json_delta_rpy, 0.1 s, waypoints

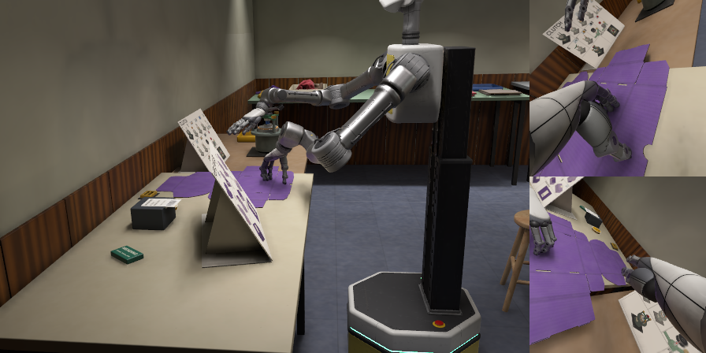R 722 -251 914, 13 13 -98, 66 73 19, 39, tips 30 105 101, 29 155 105, 5 166 110, -19 157 105. L 569 17 800, -3 3 -100, -77 64 4, 80, tips 11 -3 134, 24 -99 135, 6 -98 135, -11 -99 131. Base. Camera 338 2004 1385, 14 -95 -28, -99 -13 -3

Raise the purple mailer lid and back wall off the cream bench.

{"right": {"position": {"x": 2.4, "y": -32.7, "z": -70.3}, "rotation": {"roll": -3.7, "pitch": 3.6, "yaw": 8.1}, "thumb": {"thumb_x": -0.3, "thumb_y": 0.0, "thumb_z": 0.0}, "index": {"index_x": 0.7, "index_y": -0.4, "index_z": -0.2}}, "left": {"position": {"x": -49.2, "y": -12.5, "z": -8.4}, "rotation": {"roll": 0.6, "pitch": 1.0, "yaw": -0.1}, "grip": 0.76, "thumb": {"thumb_x": -0.4, "thumb_y": -0.1, "thumb_z": -0.1}, "index": {"index_x": 2.2, "index_y": 0.9, "index_z": 0.9}, "middle": {"middle_x": 0.7, "middle_y": -0.3, "middle_z": 0.8}, "ring": {"ring_x": 0.0, "ring_y": -0.4, "ring_z": 0.0}}, "base": {"forward": 0.2, "left": 0.1, "turn_left": 0.0}}
